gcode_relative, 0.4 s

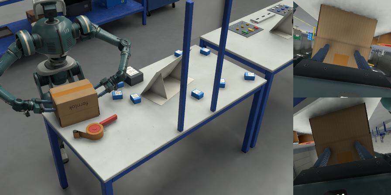R 432 -221 122, 10 91 -39, -99 11 0, 80. L 458 75 123, -10 -92 -38, 99 -11 0, 80. Base. Camera 2179 -644 1468, -67 44 -60, 55 83 -1

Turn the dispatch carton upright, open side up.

T1 G91 G1 X3.0 Y-0.5 Z19.3 A2.5 B6.9 C-0.3 S79.8
T2 G91 G1 X3.6 Y-0.3 Z19.8 A-0.8 B7.2 C0.1 S79.8
